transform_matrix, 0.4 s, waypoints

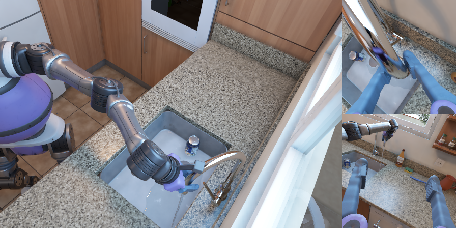R 355 -12 1325, 43 90 -7, 90 -43 2, 100. L 565 727 1175, -3 63 -77, 100 3 -1, 16. Camera 843 560 1829, -62 17 -76, 15 98 10
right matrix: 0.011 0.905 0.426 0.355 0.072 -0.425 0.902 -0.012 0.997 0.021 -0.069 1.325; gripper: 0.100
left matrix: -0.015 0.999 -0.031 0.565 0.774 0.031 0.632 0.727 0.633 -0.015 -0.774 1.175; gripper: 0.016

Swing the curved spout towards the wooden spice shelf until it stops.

right matrix: 0.011 0.905 0.425 0.356 0.072 -0.425 0.902 -0.012 0.997 0.020 -0.070 1.325
left matrix: -0.013 1.000 -0.026 0.568 0.776 0.026 0.630 0.726 0.631 -0.012 -0.776 1.174; gripper: 0.014
